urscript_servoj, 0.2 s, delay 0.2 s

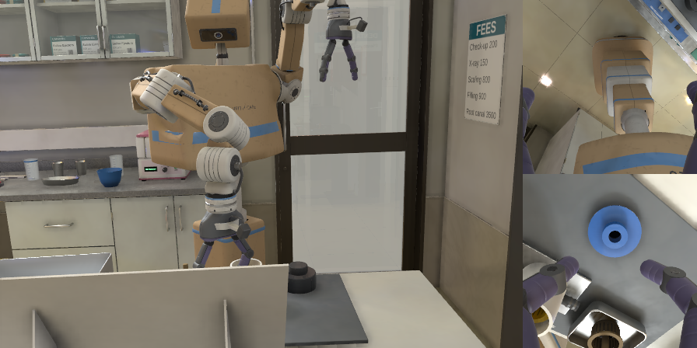R joints 95 28 -132 44 -64 31 -147, 492 -432 105, -2 0 -100, -19 -98 0, 52, tips 0 -35 146, 0 34 146. L joints 157 -14 -146 63 -56 87 -109, 392 95 494, 2 0 -100, 0 -100 0, 126, tips 0 75 146, 0 -74 147. Torso joints 608. Base. Camera 1151 -974 496, -70 69 -20, 71 70 -3
servoj([1.6633, 0.4901, -2.3021, 0.7718, -1.1183, 0.5411, -2.5724]) # right
rq_move(149) # right
set_thumb([0.000, -0.035, 0.146]) # right
set_index([0.000, 0.034, 0.146]) # right
servoj([2.7328, -0.2501, -2.5465, 1.1033, -0.9761, 1.5115, -1.9088]) # left
rq_move(0) # left
set_thumb([0.000, 0.075, 0.146]) # left
set_index([0.000, -0.074, 0.147]) # left
set_torso([0.608])
set_base([0.000, 0.000, 0.0000])

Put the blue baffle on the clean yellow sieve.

servoj([1.5595, 0.4522, -2.3315, 0.6532, -1.0283, 0.5731, -2.5635]) # right
rq_move(147) # right
set_index([0.000, 0.035, 0.146]) # right
servoj([2.7330, -0.2509, -2.5468, 1.1032, -0.9759, 1.5130, -1.9085]) # left
